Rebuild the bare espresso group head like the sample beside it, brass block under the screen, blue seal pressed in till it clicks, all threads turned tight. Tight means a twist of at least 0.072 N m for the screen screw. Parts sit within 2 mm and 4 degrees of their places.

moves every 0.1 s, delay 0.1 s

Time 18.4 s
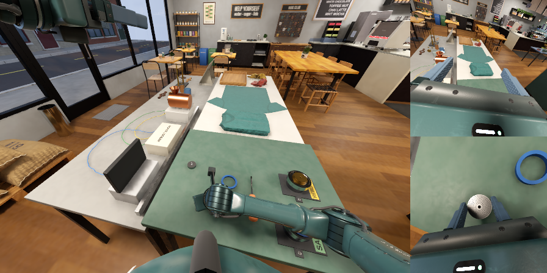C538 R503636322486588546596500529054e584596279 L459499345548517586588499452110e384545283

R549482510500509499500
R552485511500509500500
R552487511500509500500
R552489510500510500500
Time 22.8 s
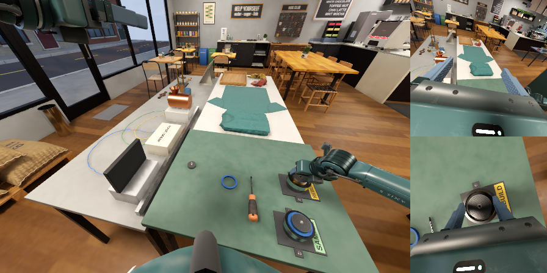C538 R603623341514588546595500470062e630562250 L459499345548517586588499452110e384545283

R455490504500493500508e491512518
R446495505501492500500e487516523
R443501504501491500507
R442505504500491500500
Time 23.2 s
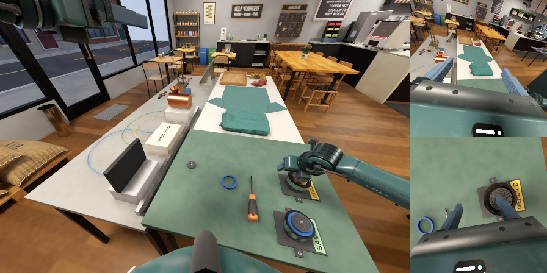C538 R587619342511587547598500478075e626567257 L459499345547517586588499452110e384545283

R442507504500491500507
R442508504500491500500
R442511504500491500507
R443513504501490501500
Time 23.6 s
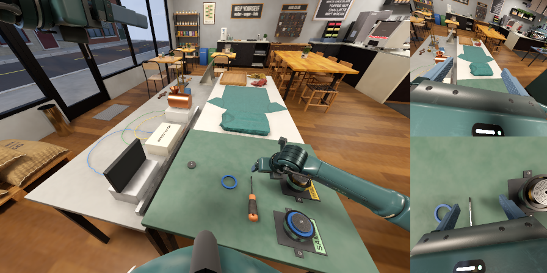C538 R562622344505587548600500491089e616577268 L459499345547517586588499452110e384545283

R446515504501491501500
R452517503500492500500
R460519503500493500500
R470520502501494500500
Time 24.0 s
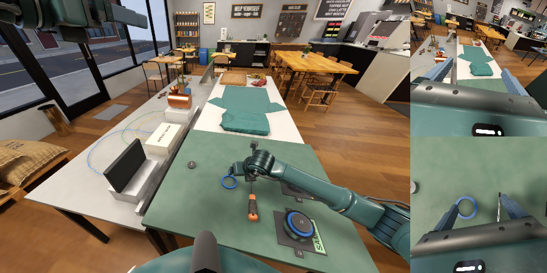C538 R539628346498587549600500504096e602585277 L459499345547517586588499452110e384545283

R481518501500496501500
R490514500
R497509500500500500500
R499504500
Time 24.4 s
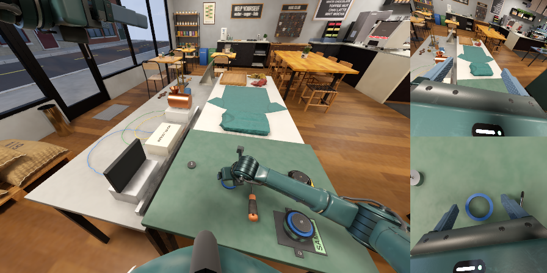C538 R530635347495587549599500510096e596589279 L459499345547517586588499452110e384545283

hold
hold
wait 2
R499506499500500500497
R498511498500500500489
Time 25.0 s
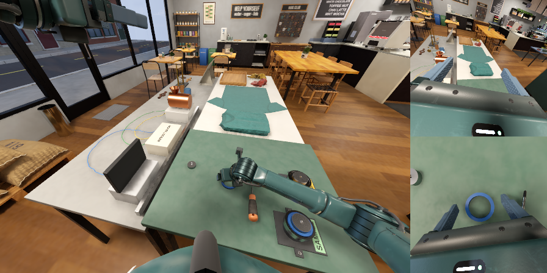C538 R530636347495587549599500510096e595589279 L459499345548517586588499452110e384545283

R498510499
R500505500
hold
hold
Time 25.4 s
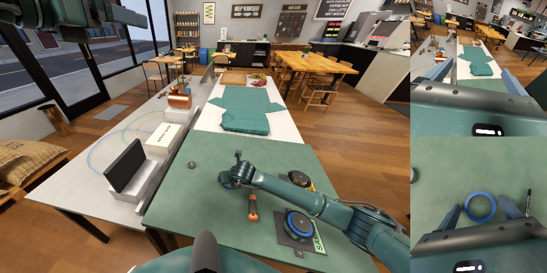C538 R529640346495587549599500510085e594591278 L459499345547517586588499452110e384545283

R500500500500500500478
hold
hold
hold
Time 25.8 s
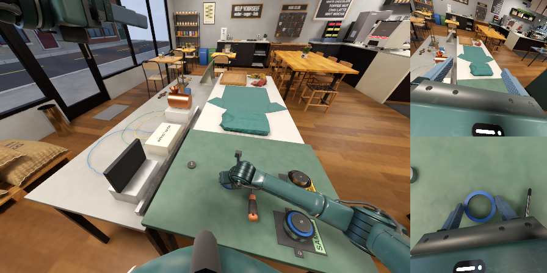C538 R529640346495587549599500510071e594591278 L459499345548517586588499452110e384545283

hold
hold
R502493500500500500490
R506485500500501500500
R519478499500504500500
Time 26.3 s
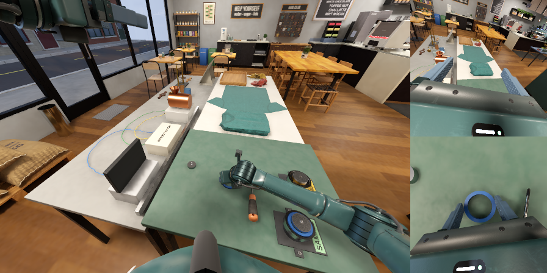C538 R530638346495587549599500510070e595590278 L459499345548517586588499452110e384545283

R532474498500506500500e524484495
R545475497500508500500
R551477497500509500500
R555482496500509500500
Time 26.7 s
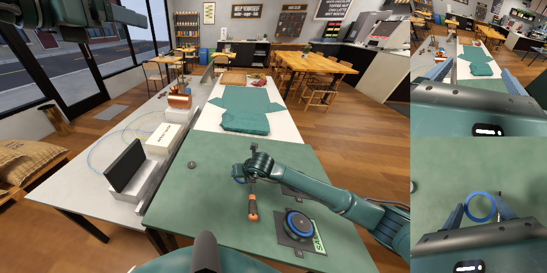C538 R544628345500587549600500501070e604585276 L459499345548517586588499452110e384545283

R556484497500509499500
R556487497500509499500
R556488497500509500500
R557490496500509500500
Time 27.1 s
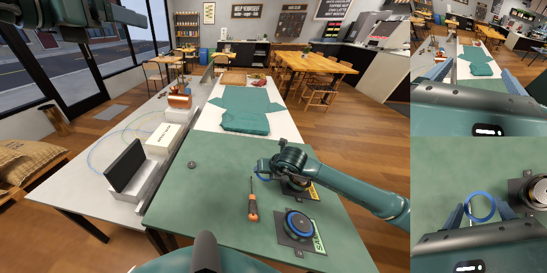C538 R568621343506587549599500487070e617576266 L459499345548517586588499452110e384545283

R557492496500509500500
R553496497499508500500
R548498498499507500500
R539502497500506499500
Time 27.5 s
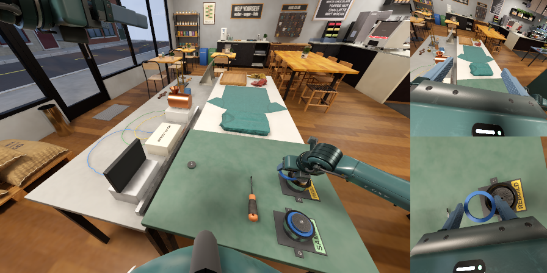C538 R591618342512587547597500475070e627566255 L459499345548517586588499452110e384545283

R531504498500505499500
R520507498
R511507500500501500500
R504505499
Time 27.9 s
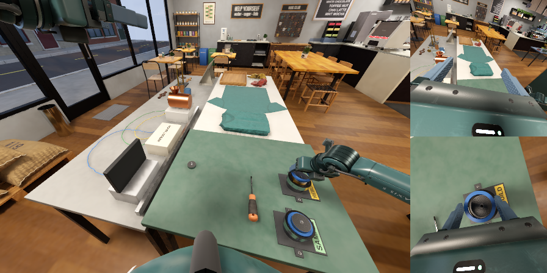C538 R603620341515587547595500470070e630562250 L459499345548517586588499452110e384545283

hold
hold
hold
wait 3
R500501500e501496501
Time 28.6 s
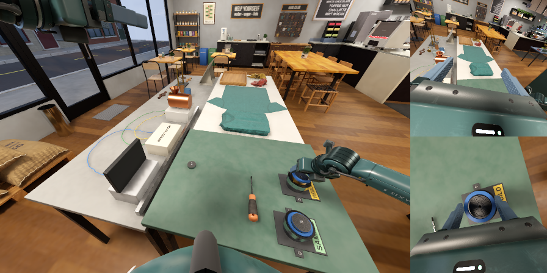C538 R603621341515587547595500470070e630562250 L459499345548517586588499452110e384545283

R499504500
R500505501
R499506500
R500505500
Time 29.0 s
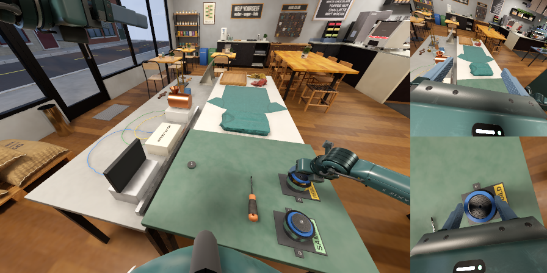C538 R603622341515587547595500469070e630561250 L459499345548517586588499452110e384545283

R500505500
R500506500
R500506500
R500505500
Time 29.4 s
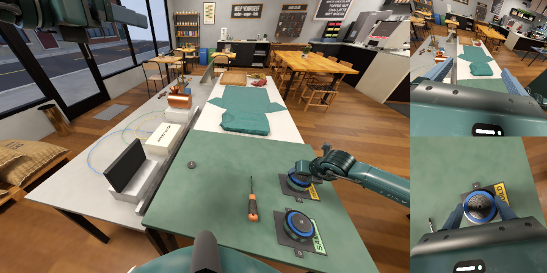C538 R603624341515587547595500470070e630562250 L459499345548517586588499452110e384545283

R500505500
R500504500
hold
hold
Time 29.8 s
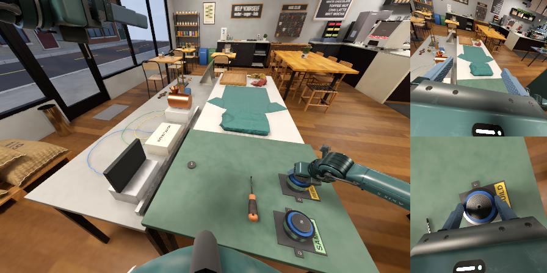C538 R603626341515587547595500470070e629563250 L459499345548517586588499452110e384545283

R500501500500500500510
R500501500500500500508
hold
hold
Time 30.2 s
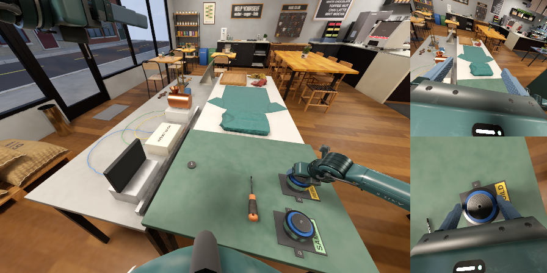C538 R603627341515587547595499470078e629563251 L459499345548517586588499452110e384545283

R501500500
R501497500
R501493501
R500493501
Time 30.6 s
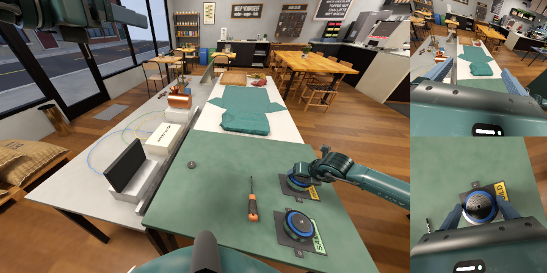C538 R603626341515587547595499469078e629563250 L459499345548517586588499452110e384545283

hold
R500499500
R500499501500500500486
hold
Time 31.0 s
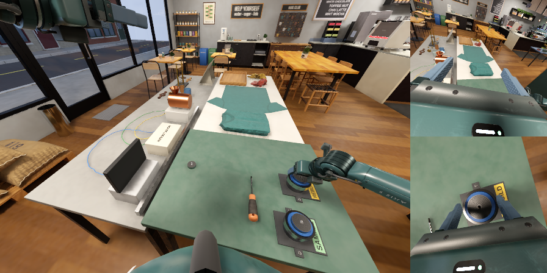C538 R603624341515587547595500469078e630562250 L459499345548517586588499452110e384545283

R500500500
hold
R500501500
R500504500
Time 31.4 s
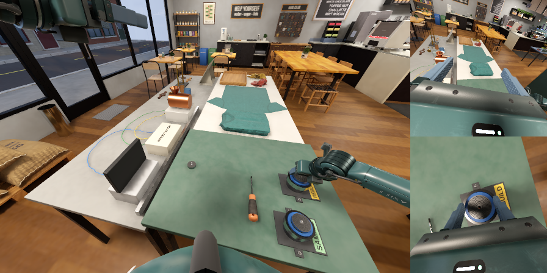C538 R603624341515587547595500469064e630562250 L459499345548517586588499452110e384545283

R500507500
R499509499
R499511498
R499515496
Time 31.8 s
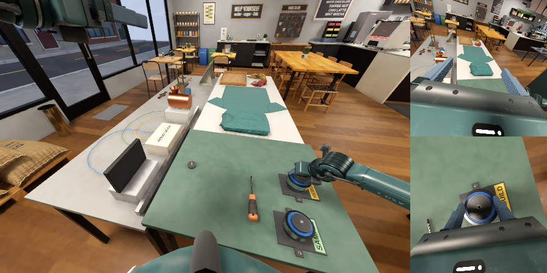C538 R603626341516587548595499469064e630563251 L459499345548517586588499452110e384545283

R498518496499500501500
R498519496
hold
hold
